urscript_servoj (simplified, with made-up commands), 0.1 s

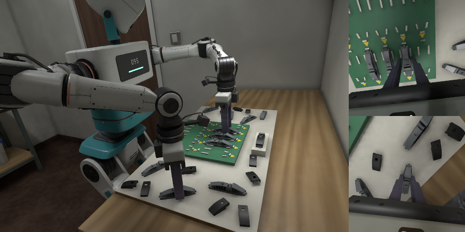R joints 110 56 -124 106 -83 71 16, 443 -300 26, 0 0 -100, 49 -87 0, 22. L joints 93 19 -100 85 94 -82 -117, 494 66 40, 0 0 -100, 4 100 0, 34. Torso joints 303. Base. Camera 667 -684 426, -44 82 -37, 89 43 -12
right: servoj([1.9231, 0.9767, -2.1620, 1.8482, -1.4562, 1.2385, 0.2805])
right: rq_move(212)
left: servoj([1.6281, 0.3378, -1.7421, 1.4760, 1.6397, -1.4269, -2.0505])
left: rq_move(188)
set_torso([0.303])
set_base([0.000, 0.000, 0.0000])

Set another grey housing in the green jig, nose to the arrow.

right: servoj([1.9326, 0.9800, -2.1570, 1.8512, -1.4499, 1.2501, 0.2792])
right: rq_move(255)
left: servoj([1.6355, 0.3419, -1.7364, 1.4794, 1.6450, -1.4353, -2.0514])
set_base([0.000, 0.000, 0.0003])
